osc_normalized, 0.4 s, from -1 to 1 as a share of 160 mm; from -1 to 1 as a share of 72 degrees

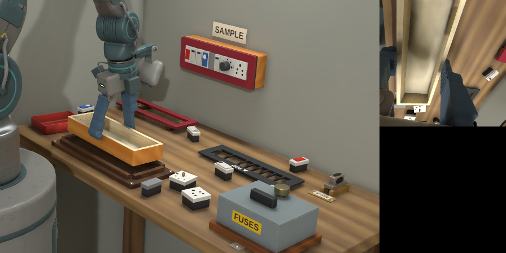R 388 262 71, 15 6 -99, 91 38 16, 85. Camera -10 -1122 581, 35 88 -33, 93 -35 7

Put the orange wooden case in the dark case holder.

[-0.046, -0.072, 0.002, -0.006, 0.049, 0.014, -0.67]
